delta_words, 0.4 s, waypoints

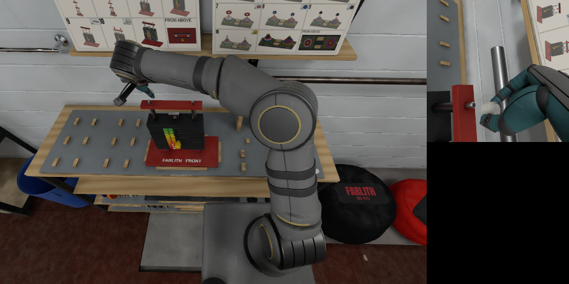R -198 421 452, 23 96 18, -63 0 78, 9, tips 13 24 104, 13 52 105, 5 38 53. Base. Head 0 57. Camera 787, 0 84 54, 100 0 0

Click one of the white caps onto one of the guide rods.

R left 11 near 7 cw 1 tipleft 1 close 9t500508498i501492498m500500500 B500500500
